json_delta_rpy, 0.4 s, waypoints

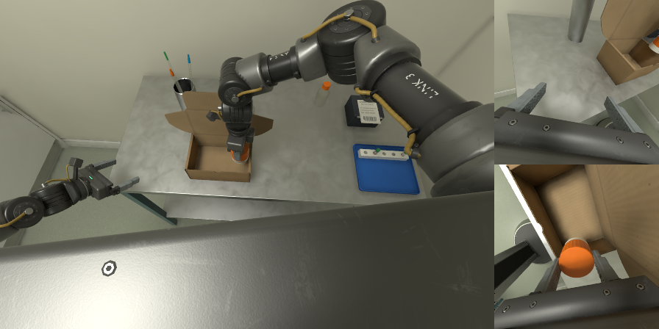R 478 -25 154, 0 0 -100, 95 -31 0, 57. L 467 377 100, 59 -57 -58, -67 -74 5, 110. Base. Camera 111 -6 819, 42 -5 -91, -11 -99 0

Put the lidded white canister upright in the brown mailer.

{"right": {"position": {"x": 7.6, "y": 18.6, "z": 0.1}, "rotation": {"roll": -0.1, "pitch": -0.5, "yaw": 7.3}, "grip": 0.43}, "left": {"position": {"x": -0.3, "y": -0.4, "z": 0.4}}}
